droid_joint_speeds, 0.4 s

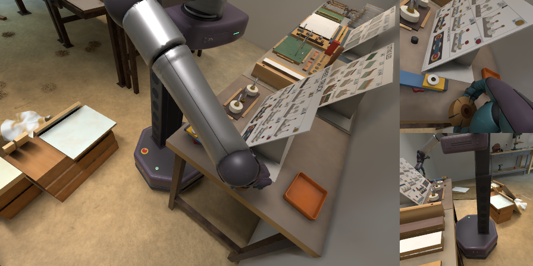R joints 63 89 59 73 -35 57 -96, 530 -166 893, 0 0 -100, 19 98 0, 48, tips 15 14 124, 24 78 125, 6 77 125, -10 43 56, -22 42 51. Torso joints 846. Base. Camera 580 -488 1412, -39 49 -78, 62 76 17

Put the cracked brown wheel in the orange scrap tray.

[-0.20, 0.04, 0.02, -0.18, 0.03, 0.02, 0.05, 0.65, 0.000, 0.000, 0.000, 0.000, 0.000, 0.000, 0.000, 0.000, 0.000, 0.000, 0.000, 0.000, 0.000, 0.000, 0.000, 0.001, 0.000, 0.000, 0.000]
